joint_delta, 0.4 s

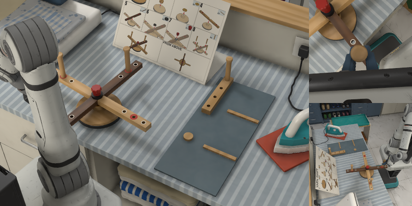R joints -72 -2 141 -36 55 130, 245 218 154, 41 -27 -87, -56 -83 0, 17. Torso joints 510. Camera -427 -718 1261, 55 45 -70, 62 -78 -2

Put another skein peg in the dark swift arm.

R502512507491484512483
